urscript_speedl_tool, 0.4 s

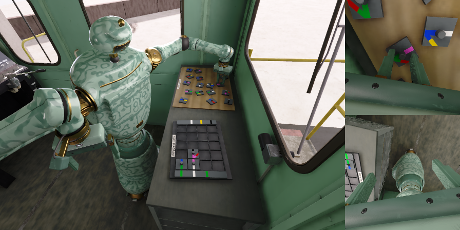R -247 412 250, 0 100 1, -96 1 -28, 110. L 309 625 974, 1 100 -1, -79 2 61, 30. Base. Camera 662, -3 69 72, 100 5 0

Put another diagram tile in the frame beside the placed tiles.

speedl(in_tool([0.000, 0.000, 0.000, 0.00, 0.00, 0.00]), a=5) # right
rq_move(0) # right
speedl(in_tool([0.000, -0.002, 0.008, 0.00, 0.00, 0.00]), a=5) # left
rq_move(186) # left
set_base([0.000, 0.000, 0.000])
